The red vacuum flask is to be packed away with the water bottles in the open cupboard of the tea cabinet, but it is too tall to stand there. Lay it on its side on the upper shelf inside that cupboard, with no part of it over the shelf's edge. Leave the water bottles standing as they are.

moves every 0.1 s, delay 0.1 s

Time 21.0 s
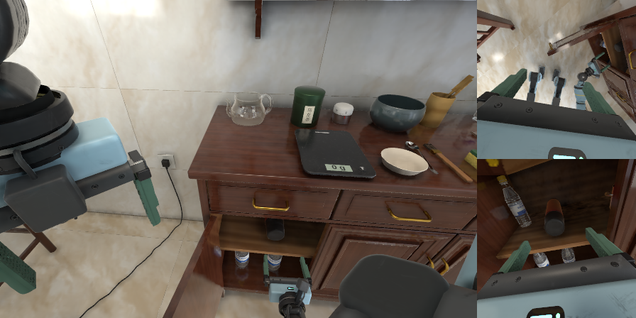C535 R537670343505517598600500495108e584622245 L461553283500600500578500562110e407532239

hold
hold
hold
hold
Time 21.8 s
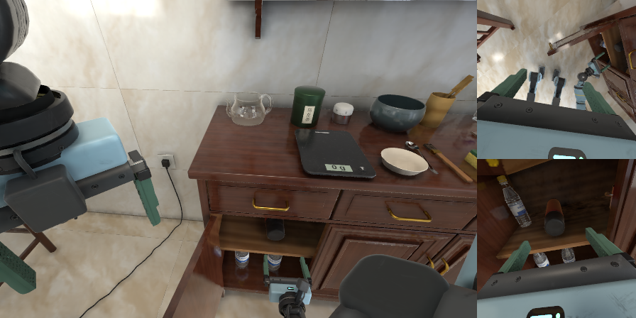C535 R537670343505517598600500495108e584622245 L461553283500600500578500562110e407532239

done
